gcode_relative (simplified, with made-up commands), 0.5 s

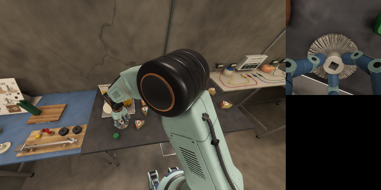R 379 295 31, 0 0 -100, 3 100 0, 27, tips 0 -22 146, 19 11 146, -18 10 146. Base. Camera 51 198 628, 67 -10 -73, -15 -99 0

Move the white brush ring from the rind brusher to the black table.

G91 G1 X0.1 Y1.0 Z0.7 A0.0 B0.0 C0.0 S31.9
M100 (thumb) 0.0 -27.0 13.3
M100 (index) 33.4 20.0 22.2
M100 (middle) -33.6 19.0 22.4
